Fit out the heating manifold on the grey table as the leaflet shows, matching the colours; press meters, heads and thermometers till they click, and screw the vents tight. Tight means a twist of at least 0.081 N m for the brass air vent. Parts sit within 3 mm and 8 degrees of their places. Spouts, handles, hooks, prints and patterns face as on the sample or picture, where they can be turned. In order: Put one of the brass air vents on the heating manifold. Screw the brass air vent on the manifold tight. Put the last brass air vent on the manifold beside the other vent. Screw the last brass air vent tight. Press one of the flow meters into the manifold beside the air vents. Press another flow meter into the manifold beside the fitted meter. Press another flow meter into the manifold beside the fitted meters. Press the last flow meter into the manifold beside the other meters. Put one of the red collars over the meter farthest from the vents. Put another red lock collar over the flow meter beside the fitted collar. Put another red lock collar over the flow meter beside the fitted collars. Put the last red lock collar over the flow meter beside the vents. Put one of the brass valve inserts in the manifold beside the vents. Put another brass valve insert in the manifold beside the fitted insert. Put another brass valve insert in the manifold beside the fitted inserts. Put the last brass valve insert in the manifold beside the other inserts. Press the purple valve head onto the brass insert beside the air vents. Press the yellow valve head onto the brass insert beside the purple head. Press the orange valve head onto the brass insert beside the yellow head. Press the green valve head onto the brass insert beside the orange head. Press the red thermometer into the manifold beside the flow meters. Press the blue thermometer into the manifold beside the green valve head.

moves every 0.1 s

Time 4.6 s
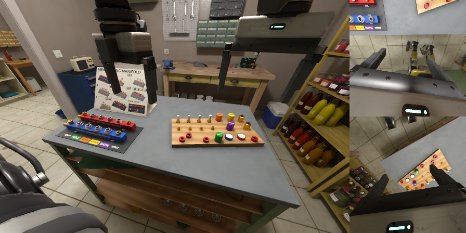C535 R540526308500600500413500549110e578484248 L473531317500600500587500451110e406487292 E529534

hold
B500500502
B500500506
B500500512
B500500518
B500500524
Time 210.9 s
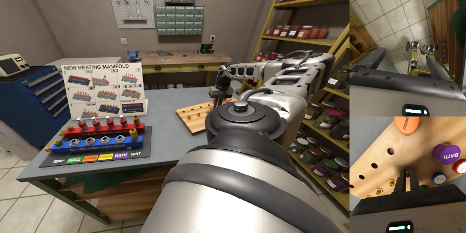C539 R561597390500600500600500499011e581524323 L408530201500600500548500588110e434485135 E438538

R500471500
R497464498
R487468493e504495493
R475477487e503496495
R463486482e501497498
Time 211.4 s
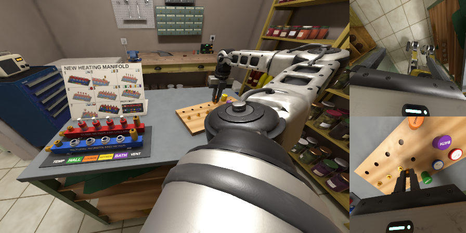C539 R553582386500600500600500499011e582521321 L408530202500600500548500588110e434485135 E438538

R456493477e499498501
R452496475e497500504
R450497475e495501507
R450498475e492502511
R451498474e489503514
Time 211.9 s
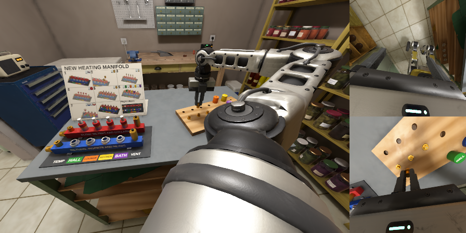C539 R529580374500600500600500499011e580521324 L408530202500600500548500588110e434485135 E438538

R451498474e486505517
R450497475e483507520
R450497475e478508523
R451497475e474513525
R451497474
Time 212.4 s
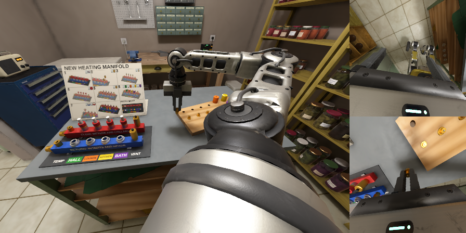C539 R500578359501600500600499499011e569526335 L408530202500600500548500588110e434485135 E438538

R450497475
R451498475
R451498474
R451497474
R451497475
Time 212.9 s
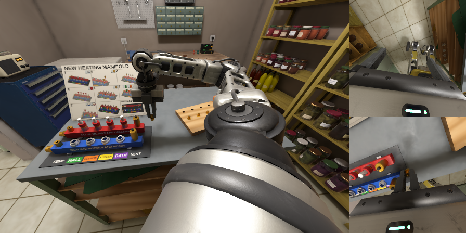C539 R475577347501600500600499499011e546535349 L408530202500600500548500588110e434485135 E438538

R451497475
R451498475
R454500476
R459504478
R466513483
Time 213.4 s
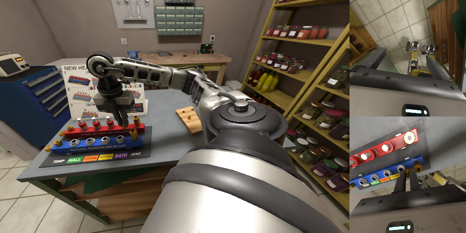C539 R448577333501600500600499499011e516542352 L408530202500600500548500588110e434485135 E438538

R474521487
R486520493
R496514498e500501500
R500507500
hold
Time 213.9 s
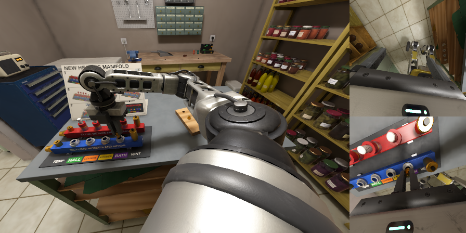C539 R442585331500600500600500499011e510544350 L408530201500600500548500588110e434485135 E438538

hold
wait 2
R500502500
R500504500
R500507500
R500509500
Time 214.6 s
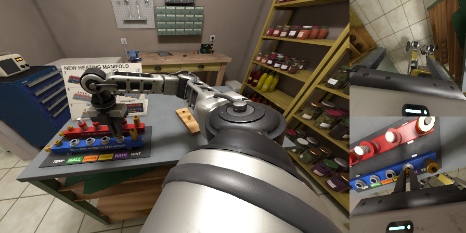C539 R442587331500600500600500499011e510545350 L408530202500600500548500588110e434485135 E438538

R500511500
R500513500
R500515500
R500516500
R500516500
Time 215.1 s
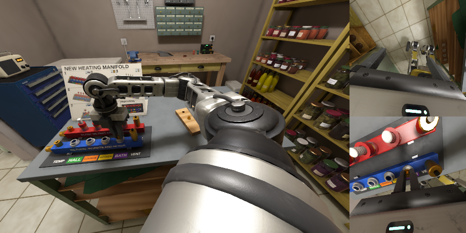C539 R442590331500600500600500498012e511546351 L408530202500600500548500588110e433485135 E438538

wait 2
R500507500
R500502500500500499512
R500501500
R500500500
hold
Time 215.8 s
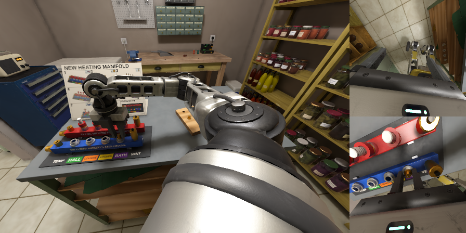C539 R443590331501600500600499498023e511546350 L408530201500600500548500588110e434485135 E438538

R500498500
R500491500
R501483500
R505473502
R511468506500500500503
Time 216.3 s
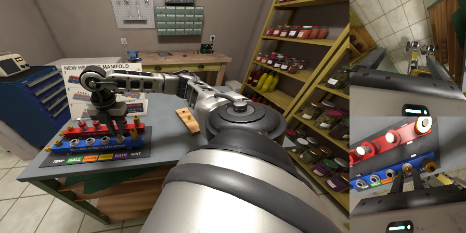C539 R443585331500600500600500499023e511544351 L408530202500600500548500588110e434485135 E438538

R523475513
R535487519
R544497523
R547503524
R548505525
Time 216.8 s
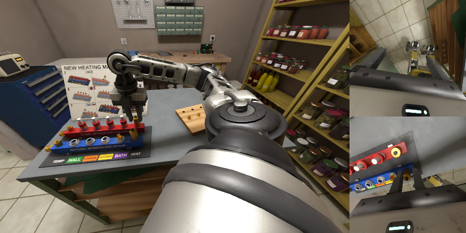C539 R463577341500600501600500498026e532539351 L408530201500600500548500588110e434485135 E438538

R548505525
R549505525
R549505525
R548505526
R548504526
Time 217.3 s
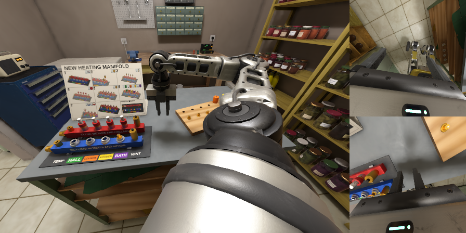C539 R487579353500600500600500499026e560529342 L408530201500600500548500588110e434485135 E438538

R548504526500500500500
R549505525e530487475
R549505525
R548505525
R548505525
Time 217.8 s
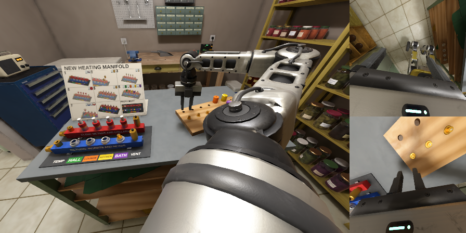C539 R516582368500600500600500499026e576521328 L408530202500600500548500588110e434485135 E438538

R548505525
R547505525e510499488
R544505523
R539506521
R533507517
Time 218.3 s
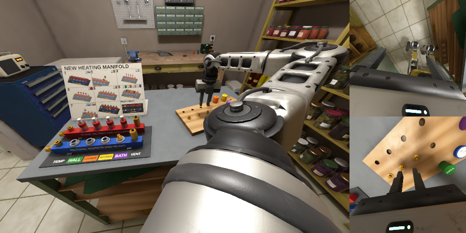C539 R539585380500600500600500499026e581520322 L408530202500600500548500588110e434485135 E438538

R521508511
R511508506
R504505503
hold
hold
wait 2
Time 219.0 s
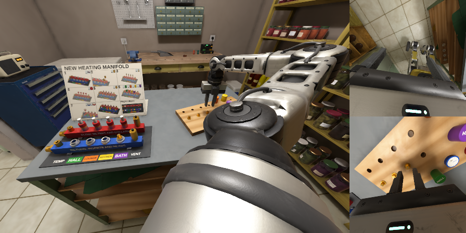C539 R547588384500600500600500499026e581520322 L408530202500600500548500588110e434485135 E438538

R499506500
R499514500
R499521500
R500524500
R500520500e498506504
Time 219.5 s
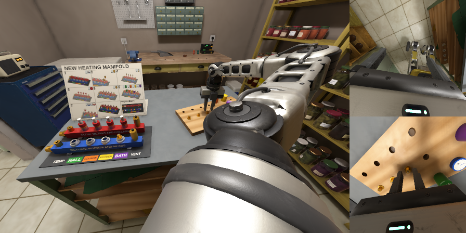C539 R547596384500600500600500499026e580521323 L408530202500600500548500588110e434485135 E438538

R500513500e500505501
R500506500
hold
hold
R500500500500500500482
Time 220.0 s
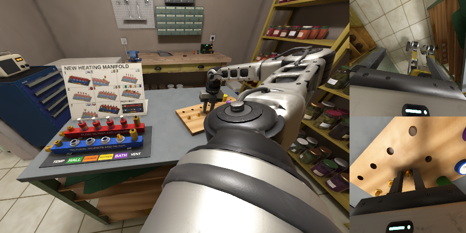C539 R547600384500600500600500499026e580522324 L408530202500600500548500588110e434485135 E438538

hold
hold
hold
R500499500
R500492500500500500496
R500483500
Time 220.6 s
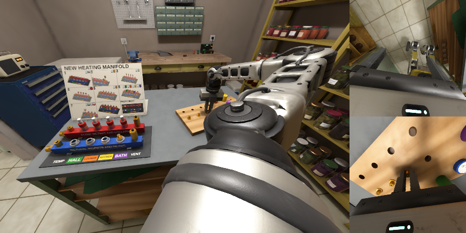C539 R547597384500600500600500499011e580522324 L408530201500600500548500588110e434485135 E438538

R500472499
R498465498
R489468494
R478477489e500500500
R465487484
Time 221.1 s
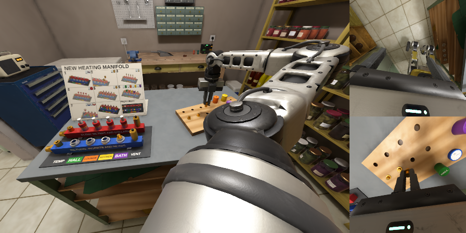C539 R540582381500600500600500499011e581520322 L408530202500600500548500588110e434485135 E438538

R457494481
R453498478
R451499477
R451500477
R451500477
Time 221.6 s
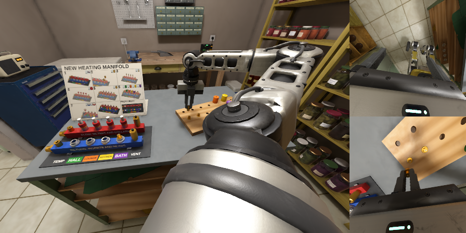C539 R514581369500600500600500499011e575521329 L408530202500600500548500588110e434485135 E438538

R451499477
R452499477
R452500477
R451500477
R451499477
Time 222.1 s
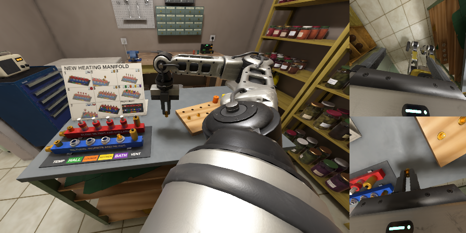C539 R490581358500600500600500499011e560529342 L408530202500600500548500588110e434485135 E438538

R451499477
R451499477
R451500477e450518514
R452499477e449512510
R452499477
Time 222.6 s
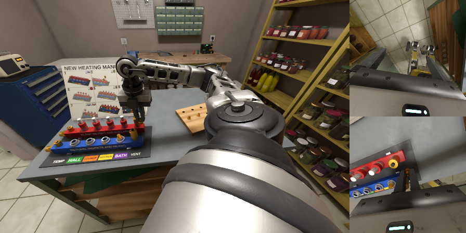C539 R460580344500600500600500499011e533539351 L408530201500600500548500588110e434485135 E438538

R451499477
R452500477
R454500478
R457501480e456499492
R462505482e462496491
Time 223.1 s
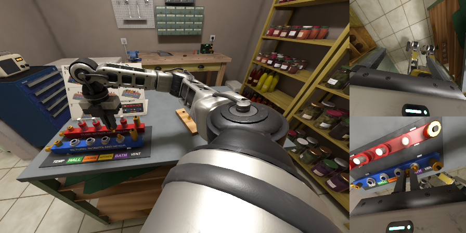C539 R437581334501600500600499499011e505543350 L408530202500600500548500588110e434485135 E438538

R468508485e470498491
R480509490
R491509496
R498507499
hold
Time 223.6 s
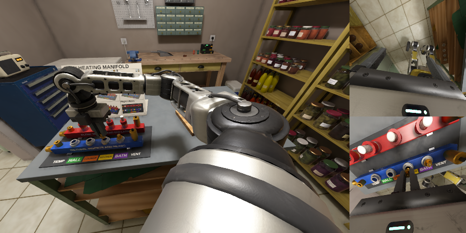C539 R428585329500600500600500499011e496543347 L408530201500600500548500588110e434485135 E438538

hold
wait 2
R501501500
R501503501
R500507501
R500510500
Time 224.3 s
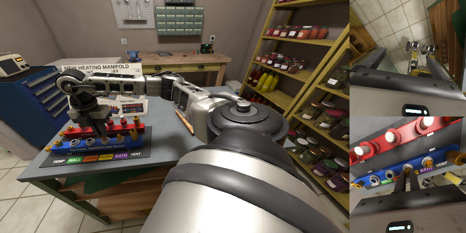C539 R428587329500600500600500499011e497544347 L408530201500600500548500588110e434485135 E438538

R500511500
R500511500
R500513500
R500515500
hold
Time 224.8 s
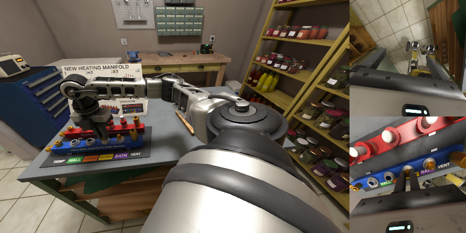C539 R427590330499600501600501499011e497546347 L408530202500600500548500588110e433486135 E438538

R501513500
hold
hold
R500507500
R500502500499500499512
R500500500
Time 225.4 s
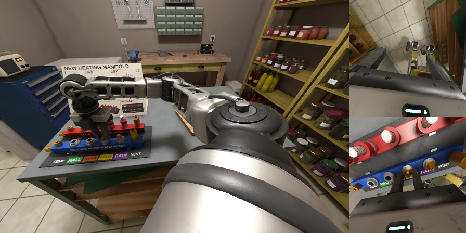C539 R428590329500600500600500499023e497546347 L408530201500600500548500588110e434485135 E438538

hold
hold
R500498500
R500492500
R501484501
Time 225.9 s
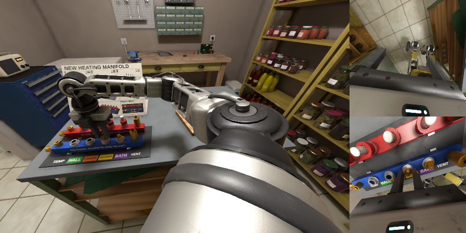C539 R428588329500600500600500499023e497545347 L408530202500600500548500588110e434485135 E438538

R506477503
R513475506500500500503
R525482512
R537492518
R545499521
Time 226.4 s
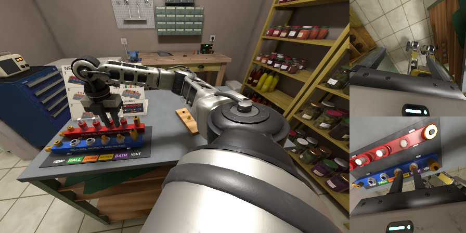C539 R441579336500600500600500499026e507541350 L408530201500600500548500588110e434485135 E438538

R547502522
R548504523
R548504523
R549504523
R549503523
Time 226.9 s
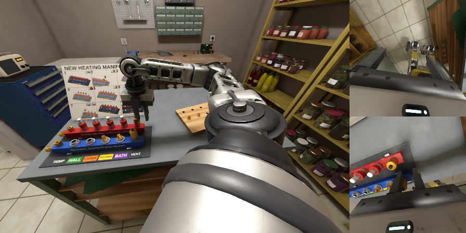C539 R468581348500600500600500499026e536538351 L408530201500600500548500588110e434485135 E438538

R548503523
R548503523
R548504523
R548503523
R549503524e537487477
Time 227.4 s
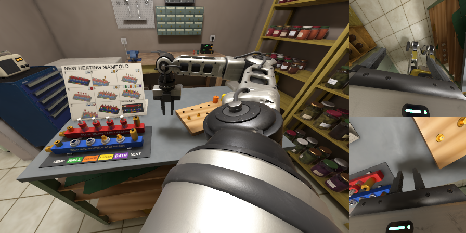C539 R491582359500600500600500499026e561529341 L408530201500600500548500588110e434485135 E438538

R549503523
R548504523
R548504523
R546503523
R544504521
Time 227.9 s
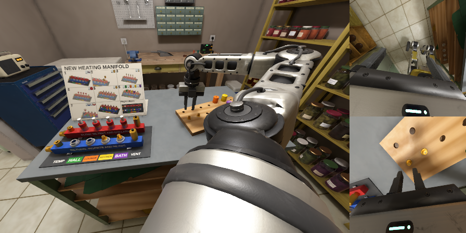C539 R520584372500600499600500499026e576523329 L408530201500600500548500588110e434485135 E438538

R539505518
R532506516e508500491
R522508511
R511508505
R504505502
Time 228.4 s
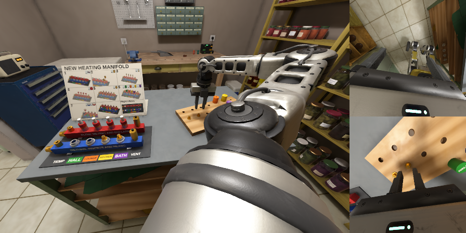C539 R533588378500600499600500499026e580522324 L408530202500600500548500588110e434485135 E438538

hold
hold
hold
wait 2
R499506500
R499513499
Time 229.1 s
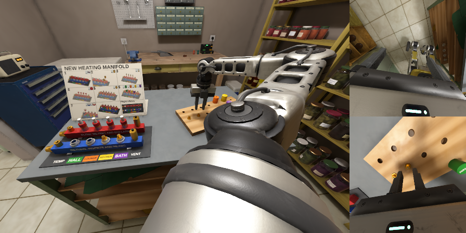C539 R533590378500600500600500499026e579522325 L408530202500600500548500588110e434485135 E438538

R500520500
R500524500
R500520500
R500513500501500500500
R500506500
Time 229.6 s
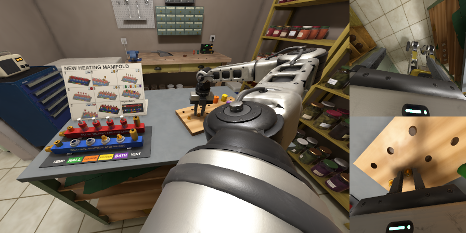C539 R533600378500600500600500499026e578522326 L408530202500600500548500588110e434485135 E438538

hold
R500500500
R500500500500500500482
hold
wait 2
R500499500
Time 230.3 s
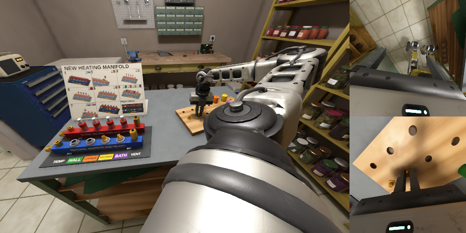C539 R533600378500600500600500499011e578522326 L408530202500600500548500588110e434485135 E438538

R500492500500500500496
R500482500
R501470500e504500495
R499462499e504500495
R489465495
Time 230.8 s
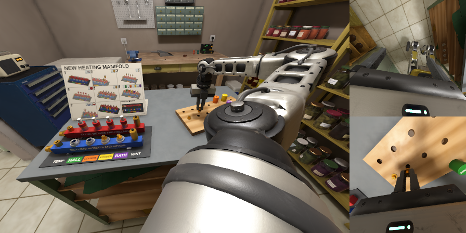C539 R533590378500600500600500499011e580522324 L408530201500600500548500588110e434485135 E438538

R478473490
R466484485
R456492481
R451496479
R449498478
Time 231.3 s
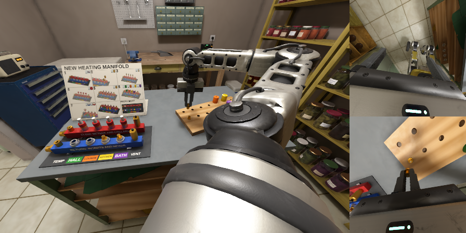C539 R513579370500600501600500499011e574523331 L408530202500600500548500588110e434485135 E438538

R449498478
R449498478
R449498478
R450498478
R450498478
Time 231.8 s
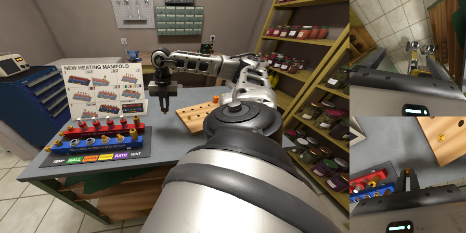C539 R485578358500600501600500499011e556531344 L408530202500600500548500588110e434485135 E438538

R449498478
R449498478e448514515
R449498478
R449498478
R450499478
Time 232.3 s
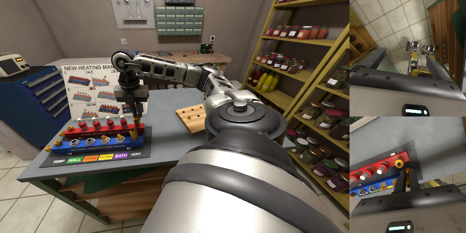C539 R460577347500600500600500499011e527540352 L408530202500600500548500588110e434485135 E438538

R450498478
R449498478e447496494
R449497478e450491491
R450498478e451490487
R453501480e456490485
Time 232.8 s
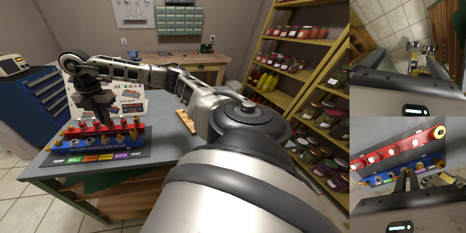C539 R430576335501600500600499499011e498538348 L408530201500600500548500588110e434485135 E438538

R458505482e463494484
R466513485e471502485
R474520489
R486520494
R496515498
